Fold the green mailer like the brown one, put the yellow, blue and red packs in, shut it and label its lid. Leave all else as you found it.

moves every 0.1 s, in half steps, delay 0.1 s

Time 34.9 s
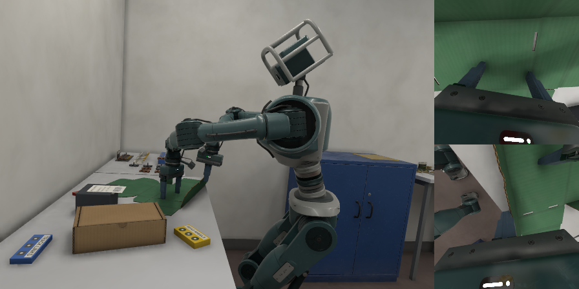C507 R493582559486599504404485525000e525507624 L458595533499600500452499412088e479521464

R444524516507500526500
R459526512505500521500
R506514501506502514500
R555504491503502511525
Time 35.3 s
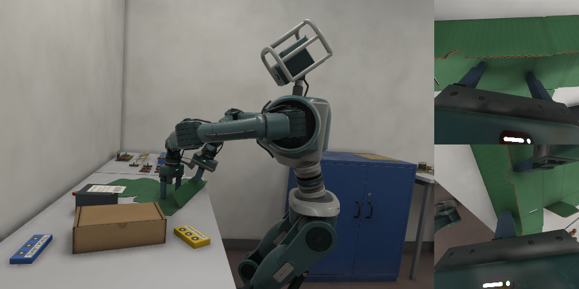C507 R482585561467594508409466524000e524509623 L458595533499600500452499412088e479521464

R572506500502500505500
R566510521503500504500
R553518550
R547524570500500500500e562498558
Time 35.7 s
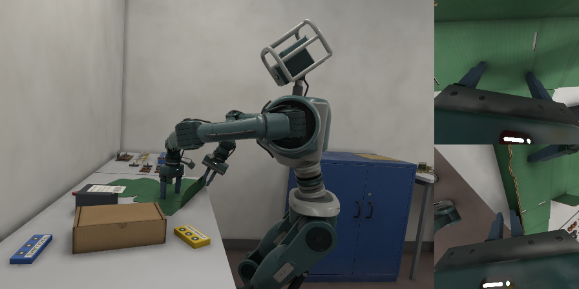C507 R495586562461591510412459523020e527511626 L458595533499600500452499412088e479521464

R541526576
R537526572
R523520546
R509508518
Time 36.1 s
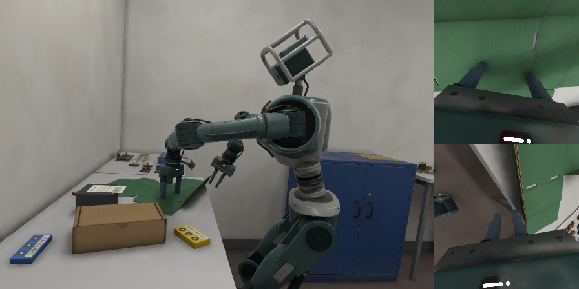C507 R504591577460591510412459523025e541512639 L458595533499600499452499412088e479521464

hold
R497502501
hold
hold
R473494513500498500509
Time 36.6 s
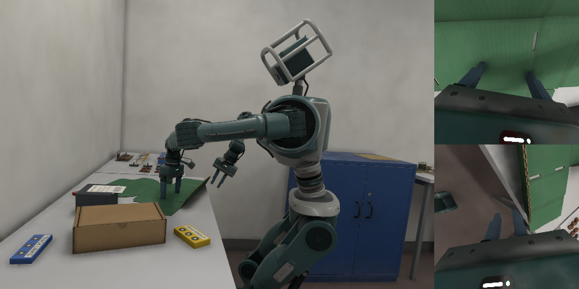C507 R506592579461591510412459523025e544512640 L458595533499600499452499412088e479521464

R451486519500496500527
R444482504500496500500
R449484482500498500513
R453484464500498500500e452486470
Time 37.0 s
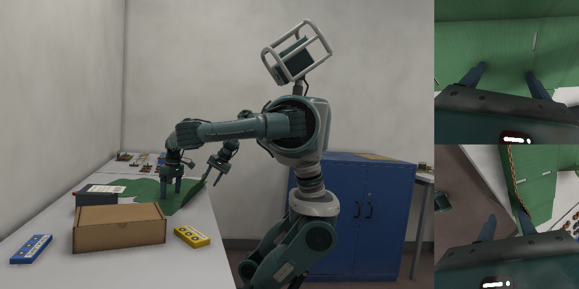C507 R497589580460591510411459521051e544509640 L458595533499600499452499412088e479521464

R460488456500498500495
R468492454
R475498453500500500497
R486502454
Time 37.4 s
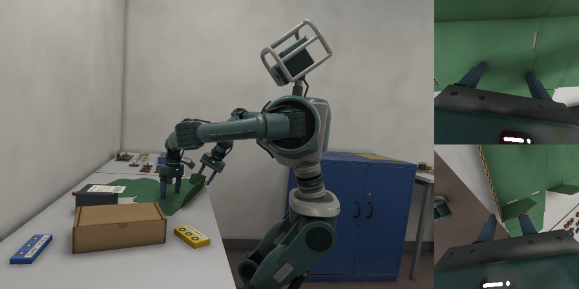C507 R490586571460591509411459521042e534507633 L458595533499600499452499412088e479521464

R491506457499500497465
R498508474498500492500
R501508489497500485500
R503508499496500482500
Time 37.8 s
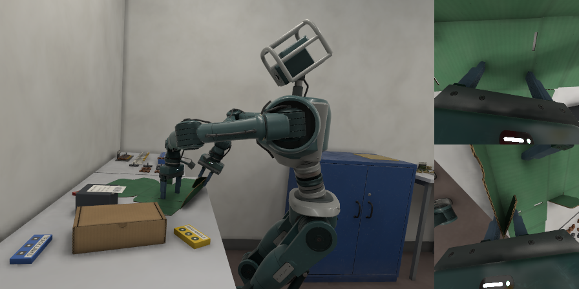C507 R489587564463593509410462521021e527509627 L458595533499600499452499412088e479521464

R502506501495500484506
R497500501498500499500e500490500
R503488499502500513500e503490504
R523456494504498518500e506478506 Le504516497
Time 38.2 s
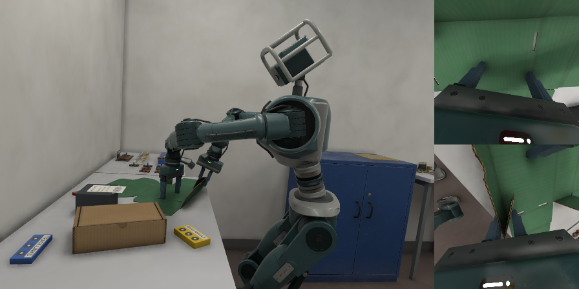C507 R490587564469595507408468522022e527508627 L458595533499600499452499412088e479521464

R539428491505496512540 L503528495502502496460
R522436489507478495540 L499504493502502496460
R496458491509458478540 L492476489501502498460
R480470494510448469532 L470454480503494499460
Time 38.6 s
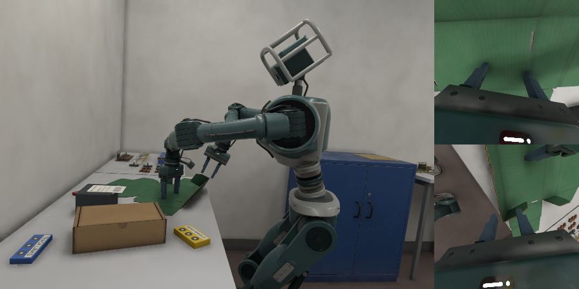C507 R495575562465593508407464510044e528501628 L458594532500600499452500412071e479521463

R479474493510444469500 L447446463502486501460
R468492492507442474500 L431456450500480500460
R454508494504440480500 L423460445501476498460
R450518496503440481500 L421462445500476500461
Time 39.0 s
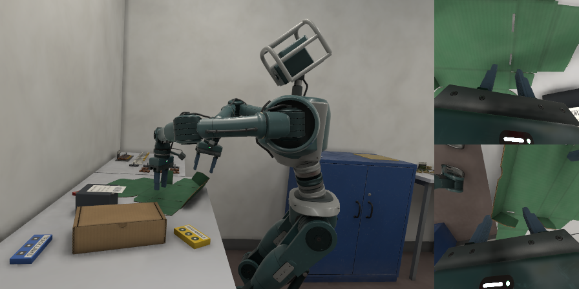C507 R489571560483599503406485469071e527495626 L447584524500600500462500408035e478516458

R450518496502438483500 L428464448500478500500
R450518496502438483500 L453476469500486500500
R450520496504438484500 L483494489
R456536497503438490500
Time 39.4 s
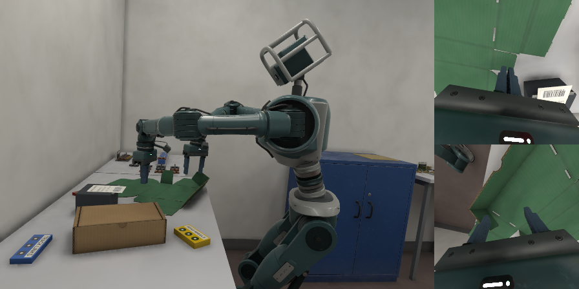C507 R478574559496600500428497431072e522499620 L434578515501600500474501403000e478512455

R462554500500436496500
R466566500501436498500
R469568499502440501500
R480558499501462503500
